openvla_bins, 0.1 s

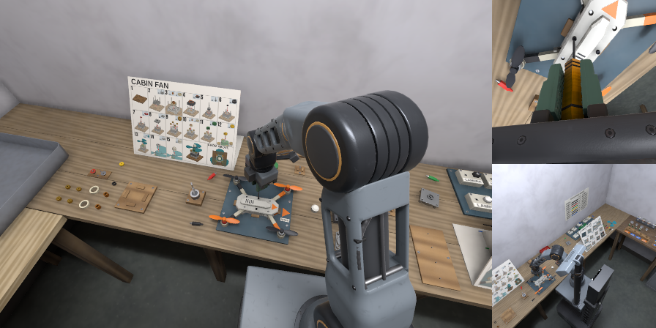R 43 60 740, -1 61 79, 48 69 -54, 17. Base. Head 8 52. Camera 748, 0 -62 -79

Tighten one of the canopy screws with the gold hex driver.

128 128 128 128 100 93 1 128 128 128 128 128
